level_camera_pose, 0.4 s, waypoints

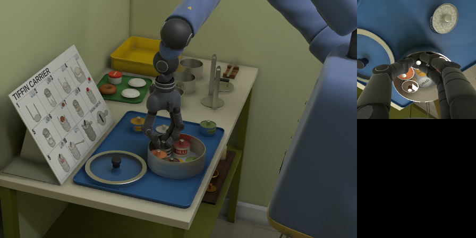R 5 945 1616, 0 100 0, 89 0 46, 12, tips 0 -17 176, 15 17 178, -15 17 178. Camera 1011, 3 47 88, 100 -6 0
R501736654500600500589500546012t500500500i500500500m500500500

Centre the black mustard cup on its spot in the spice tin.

R501736654500600500589500546003t500504500i500496500m500495500
